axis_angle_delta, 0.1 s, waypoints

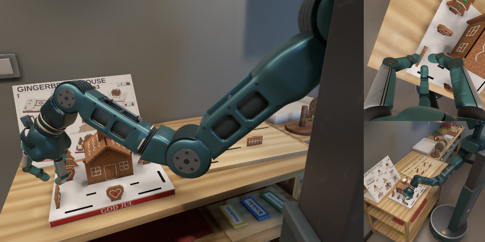R 214 572 102, 28 18 -94, 37 -93 -7, 19, tips 0 -19 152, 15 9 152, -15 9 152. Base. Camera -325 243 448, 93 0 -36, -1 -100 -2

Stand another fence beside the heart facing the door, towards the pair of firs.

position: 0.0 0.0 1.2; gripper: 1.9; thumb: 0.0 0.1 0.0; index: 0.0 0.0 0.0; middle: -0.1 0.0 0.0
base: 0.1 0.0 0.0
